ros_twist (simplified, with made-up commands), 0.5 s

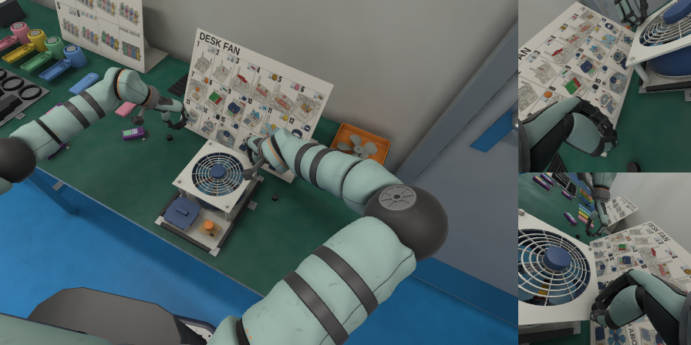R 570 -205 103, 4 3 -100, 82 57 5, 10, tips 12 25 105, 18 48 106, 3 48 106. L 674 52 68, 1 -1 -100, -60 80 -1, 11, tips 13 -27 104, 18 -51 105, 4 -49 105. Base. Camera 127 -276 738, 54 7 -84, 19 -98 4

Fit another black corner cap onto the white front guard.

right_twist: {linear: {x: 0.000, y: 0.000, z: -0.001}, angular: {x: 0.00, y: 0.00, z: 0.00}}
right_gripper: {position: 0.000}
right_thumb: {thumb_x: 0.000, thumb_y: 0.000, thumb_z: 0.000}
right_index: {index_x: 0.000, index_y: 0.000, index_z: 0.000}
right_middle: {middle_x: 0.000, middle_y: 0.000, middle_z: 0.000}
left_twist: {linear: {x: -0.096, y: -0.186, z: 0.084}, angular: {x: -0.04, y: -0.03, z: -0.71}}
left_gripper: {position: 0.000}
left_thumb: {thumb_x: 0.000, thumb_y: -0.002, thumb_z: 0.000}
left_index: {index_x: 0.000, index_y: 0.000, index_z: 0.000}
left_middle: {middle_x: 0.000, middle_y: 0.000, middle_z: 0.000}
cmd_vel: {linear: {x: 0.000, y: 0.000}, angular: {z: 0.000}}
